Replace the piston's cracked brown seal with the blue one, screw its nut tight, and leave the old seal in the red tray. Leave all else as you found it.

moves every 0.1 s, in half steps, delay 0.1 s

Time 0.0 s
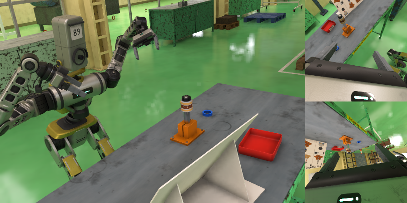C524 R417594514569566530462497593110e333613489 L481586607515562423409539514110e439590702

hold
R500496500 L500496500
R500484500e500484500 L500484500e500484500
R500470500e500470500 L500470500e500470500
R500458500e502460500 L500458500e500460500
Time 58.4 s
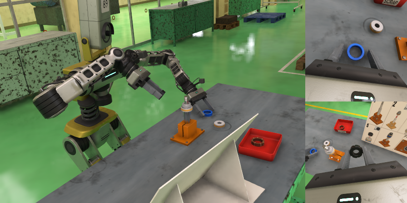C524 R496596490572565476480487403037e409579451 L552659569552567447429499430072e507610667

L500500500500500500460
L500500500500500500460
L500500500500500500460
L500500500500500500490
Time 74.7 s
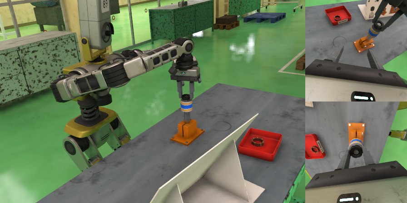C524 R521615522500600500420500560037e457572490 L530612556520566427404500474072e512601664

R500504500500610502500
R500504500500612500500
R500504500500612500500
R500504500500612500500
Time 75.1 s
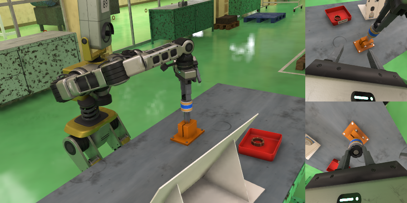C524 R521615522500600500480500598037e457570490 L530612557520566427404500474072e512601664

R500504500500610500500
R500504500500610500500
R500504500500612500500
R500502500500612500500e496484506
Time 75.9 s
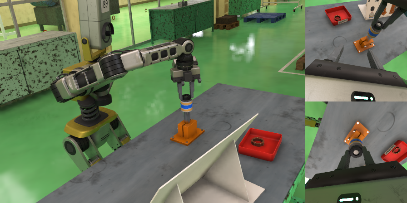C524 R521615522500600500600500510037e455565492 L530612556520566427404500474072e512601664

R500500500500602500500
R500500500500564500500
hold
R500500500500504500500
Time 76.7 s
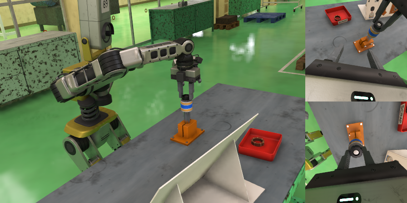C524 R521615522500600500582500443038e455563493 L531612556520566427404500474072e512601664

hold
hold
R500500500500492500500
R500500500500454500500
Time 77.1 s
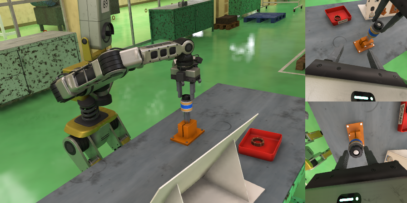C524 R521615522500600500583500445047e455563493 L531612556520566427404500474072e512601664

R500500500500414500500
R500500500500396500500
R500500500500392500500
R500500500500392500500
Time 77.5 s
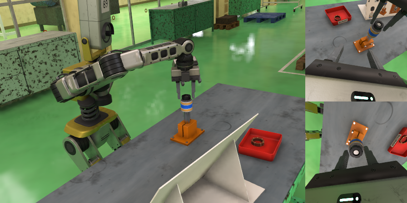C524 R521615522500600500599500514047e455566491 L531612556520566427404500474072e512601664

R500500498500392500500
R500500500500392500500
R500500500500392500500
R500502500500392500500
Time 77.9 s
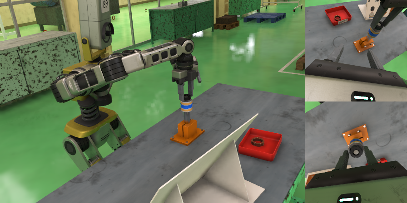C524 R521615522500600500557500582047e456569491 L531612556520566427404500474072e512601664

R500500500500392500500
R500500500500392500500
R500500500500392500500
R500500500500392500500
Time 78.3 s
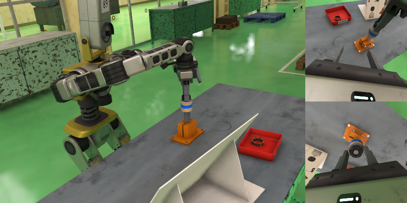C524 R521615522500600500489500599047e457570490 L531612556520566427404500474072e512601664

R500500500500392500500
R500502500500394500500
R500500500500394500500
R500500500500392500500
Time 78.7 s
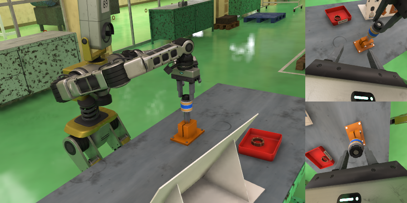C524 R521615522500600500414500552047e457573490 L531612556520566427404500474072e512601664

R500500500500392500500
R500500500500392500500
R500500500500392502500
R500500500500392502500
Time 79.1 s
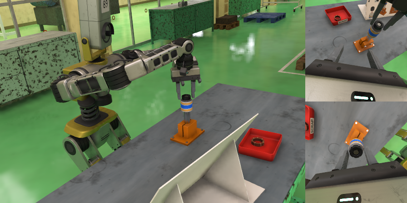C524 R521615522500600500402500482047e458574489 L531612556520566427404500474072e512601664

R500500500500392500500
R500500500500392500500
R500500500500392500500
R500500500500392500500
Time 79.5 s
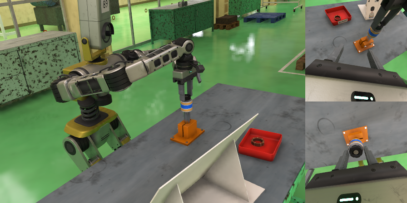C524 R521615522500600500446500416047e458576489 L530612556520566427404500474072e512601664

R500500500500400500500
R500500500500438500500
R500500500500478500500
hold
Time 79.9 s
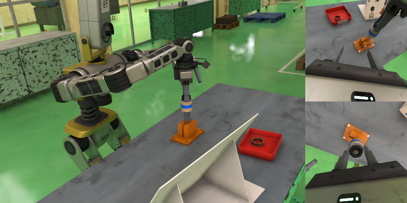C524 R521615522500600500502500400047e458577489 L531612556520566427404500474072e512601664

R500500500500500500460
R500500500500500500460
R500500500500500500462
hold
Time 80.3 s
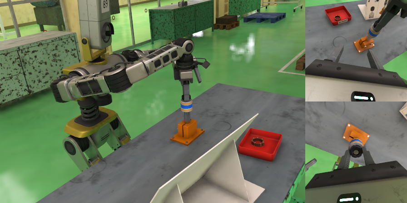C524 R521615522500600500502500400037e458577489 L531612556520566427404500474072e512601664

R500500500500508500500
R500500500500548500500
R500500500500588500500e496486500
R500500500500606500500
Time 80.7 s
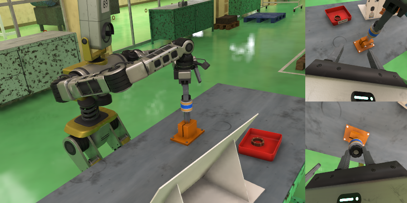C524 R521615522500600500478500403037e458577489 L531612556520566427404500474072e512601664

R500500500500610500500
R500500500500610500500
R500500500500610500500
R500500500500610500500
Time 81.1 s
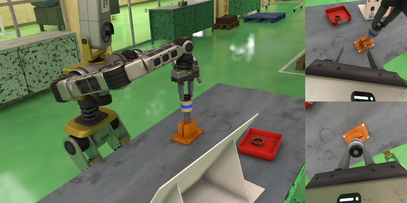C524 R521615522500600500413500451037e458574489 L531612556520566427404500474072e512601664

R500500500500610500500
R500500498500610500500
R500500498500610500500
R500500500500610500500
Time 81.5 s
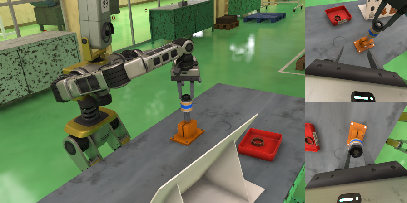C524 R521615522500600500405500531037e457573489 L531612557520566427404500474072e512601664

R500500500500610500500
R500500500500610500500
R500500500500610500500
R500500500500610500500
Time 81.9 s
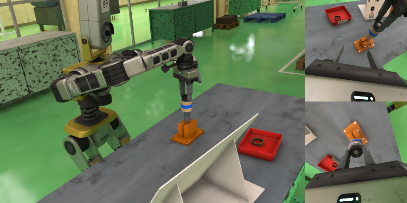C524 R521615522500600500469500595037e457571490 L531612556520566427404500474072e512601664

R498500500500610500500
R498500500500610500500
R498500500500610500500
R500500500500610500500
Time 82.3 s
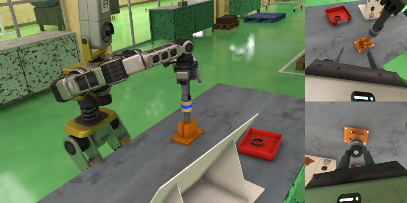C524 R521615522500600500541500591037e456569490 L531612556520566427404500474072e512601664

R500500500500610500500
R500500500500610500500
R500500500500610500500e494482506
R500500500500610500500
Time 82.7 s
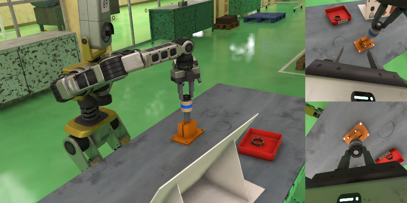C524 R521615522500600500598500521037e455566491 L530612556520566427404500474072e512601664

R500500500500610500500
R500500500500610500500
R500500500500602500500
R500500500500564500500
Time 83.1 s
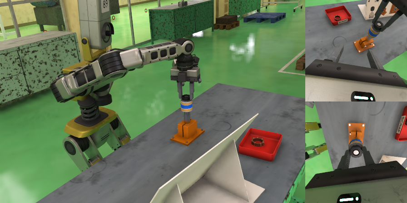C524 R521615522500600500587500451037e455564492 L531612556520566427404500474072e512601664

hold
R500500500500504500500
hold
hold
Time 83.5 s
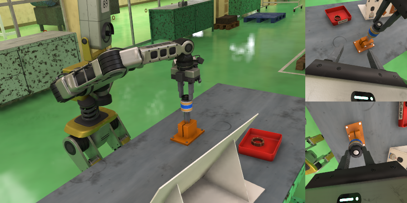C524 R521615522500600500576500435037e455563493 L531612556520566427404500474072e512601664

R500500500500500500510
hold
hold
hold
R500500500500492500500
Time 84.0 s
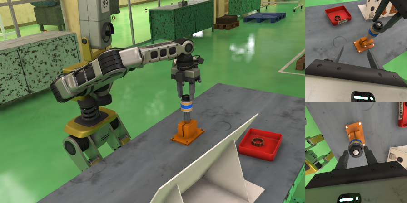C524 R521615522500600500576500435047e455563493 L531612556520566427404500474072e512601664

R500500500500456500500
R500500500500420500500
R500500500500402500500
R500502500500398500500
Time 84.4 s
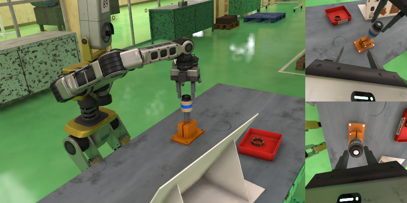C524 R521615522500600500596500471047e455564492 L531612556520566427404500474072e512601664

R500500500500398500500
R500500500500400500500
R500500500500400500500
R500500500500398500500
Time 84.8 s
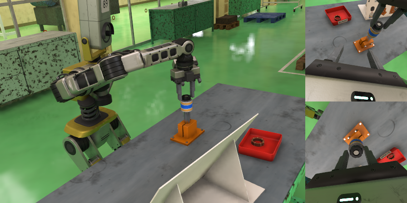C524 R521615522500600500584500555047e456568491 L531612556520566427404500474072e512601664

R500500500500398500500
R500500500500400500500
R500500500500400500500
R500500500500398500500
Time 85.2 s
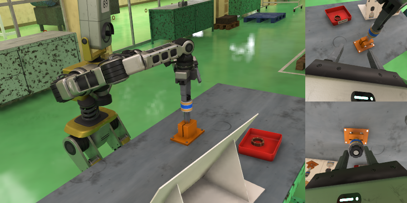C524 R520615522500600500522500598047e457570490 L531612556520566427404500474072e512601664

R500500500500398500500
R500500500500398500500
R500500500500398500500
R500502500500400500500
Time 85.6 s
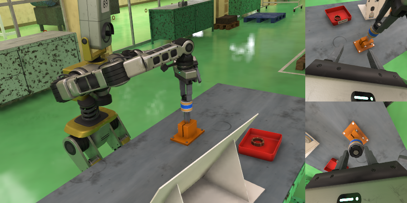C524 R521615522500600500447500585047e457572490 L531612556520566427404500474072e512601664

R500500500500400500500
R500500498500398500500
R500500500502398500500
R500500500500398500500
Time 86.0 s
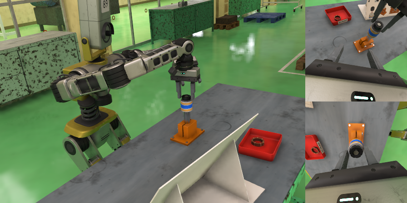C524 R521615522500600500403500524047e458574489 L531612556520566427404500474072e512601664

R500500500500400500500
R500500500500400500500
R500500500500398500500
R500500500500398500500
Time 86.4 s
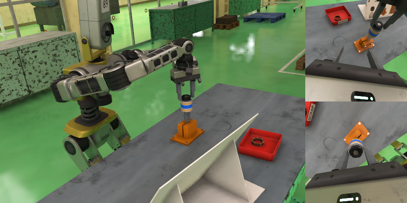C524 R521615522500600500409500459047e458575489 L531612556520566427404500474072e512601664

R500500500500398500500
R500500500500406500500
R500500500500442500500
R500500500500480500500
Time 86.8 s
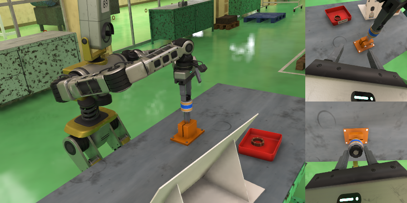C524 R520615522500600500458500409047e458576489 L531612556520566427404500474072e512601664

hold
R500500500500500500460
R500500500500500500460
R500500500500500500460
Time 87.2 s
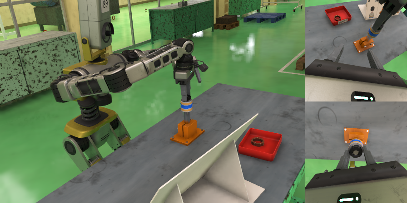C524 R521615522500600500462500408037e458577489 L531612557520566427404500474072e512601664

hold
R500500500500508500500
R500500500500548500500
R500500500500588500500
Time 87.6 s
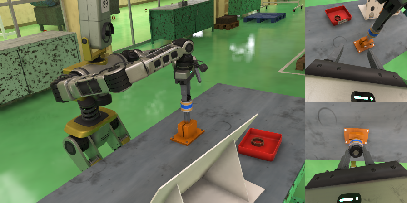C524 R521615522500600500455500411037e458577489 L531612556520566427404500474072e512601664

R500500500500606502500e498486504
R500500500500610502500
R500500500500610500500
R500500500498610500500
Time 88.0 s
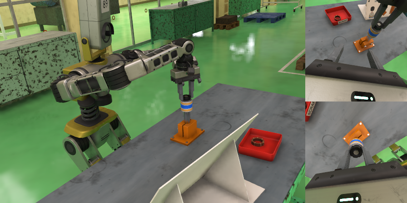C524 R521615522500600500405500470037e458574489 L530612556520566427404500474072e512601664

R500500500500610502500
R500500500500610500500
R500500500500610500500
R500500500500610502500
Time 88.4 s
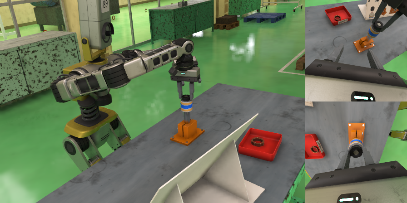C524 R521615522500600500419500559037e457573489 L531612556520566427404500474072e512601664

R500500500500610502500
R500500500500610500500
R500500500500610500500
R500500500500610500500
